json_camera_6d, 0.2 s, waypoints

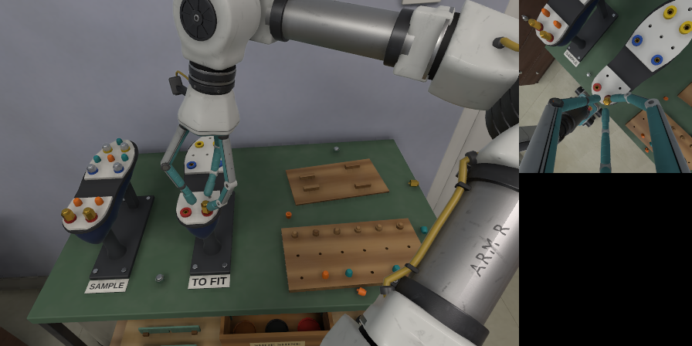R -95 42 543, -16 77 61, 95 -4 30, 23, tips 0 -18 200, 16 9 200, -16 9 200. Base. Camera 590, -6 -74 -67
{"arm": {"position": [-0.095, 0.042, 0.543], "rotation": [-0.261, -0.631, 0.731, 0.952, -0.045, 0.302], "gripper": 0.023, "thumb": [0.000, -0.018, 0.200], "index": [0.016, 0.009, 0.200], "middle": [-0.016, 0.009, 0.200]}, "base": [0.000, 0.000, 0.000]}

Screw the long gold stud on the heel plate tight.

{"arm": {"position": [-0.095, 0.045, 0.547], "rotation": [-0.244, -0.641, 0.728, 0.969, -0.184, 0.162], "gripper": 0.024, "thumb": [0.000, -0.018, 0.200], "index": [0.016, 0.009, 0.200], "middle": [-0.016, 0.009, 0.200]}, "base": [0.000, 0.000, 0.000]}
